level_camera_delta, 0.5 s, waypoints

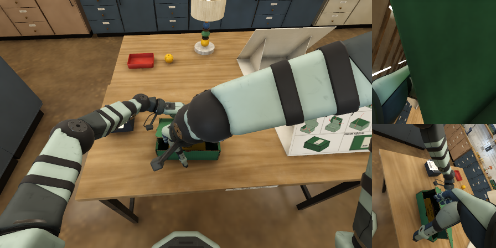R -28 427 233, 10 99 -13, -52 17 84, 81, tips 13 -11 103, 18 89 104, 4 90 105, -11 90 102. L -6 602 488, 45 87 19, -89 45 3, 4, tips 13 -31 104, 18 -47 105, 3 -48 105, -11 -48 102. Base. Head 0 53. Camera 666, 0 80 60, 100 0 0

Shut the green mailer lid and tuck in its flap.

R486498599467505481500t500500501i500500501m500501500r500499500 L500500501500500500497t499500500i500499500m500500500r500499500 B500500500
